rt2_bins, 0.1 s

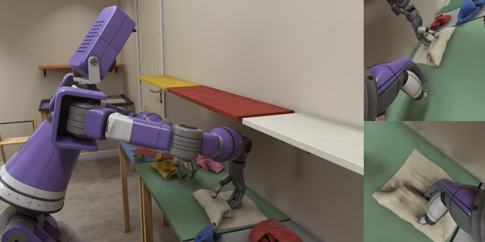R 530 -182 36, -69 4 -72, 72 3 -69, 47, tips 15 16 124, 21 78 126, 4 77 125, -13 78 121. L 468 49 53, 0 0 -100, -71 71 0, 22, tips 15 -29 124, 21 -65 125, 4 -65 125, -12 -66 122. Base. Camera 17 -1287 605, 31 93 -22, 95 -32 -2

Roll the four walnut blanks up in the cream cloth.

0 130 128 128 128 122 128 128 128 128 128 128 128 128 128 128 128 128 128 128 128 128 128 128 128 128 197 128 128 128 128 128 128 128 128 128 128 128 128 128 128 128
